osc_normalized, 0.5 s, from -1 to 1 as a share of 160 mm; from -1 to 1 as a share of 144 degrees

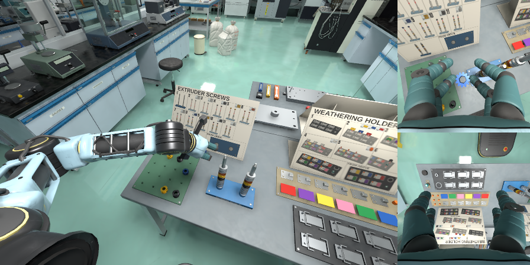R 359 -427 432, 0 0 -100, 0 100 0, 112, tips 19 -66 131, 19 66 131, -19 66 131, -19 -66 131. L 479 122 239, 61 -21 -77, -33 -94 0, 36, tips 19 26 131, 19 -26 131, -19 -22 134, -19 18 133. Base. Head 19 46. Camera 129 25 687, 66 23 -72, 32 -95 0

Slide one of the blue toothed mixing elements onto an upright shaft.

[0.001, -0.005, -0.002, 0.000, 0.000, 0.000, -1.00, 0.000, 0.000, 0.000, 0.000, 0.000, 0.000, 0.000, 0.000, 0.000, 0.000, 0.000, 0.000, -0.018, -0.404, 0.161, 0.002, 0.001, -0.013, 0.34, 0.000, 0.000, 0.000, 0.000, 0.000, 0.000, 0.000, 0.000, 0.000, 0.000, 0.000, 0.000, 0.000, 0.000, 0.000, 0.000, 0.000]
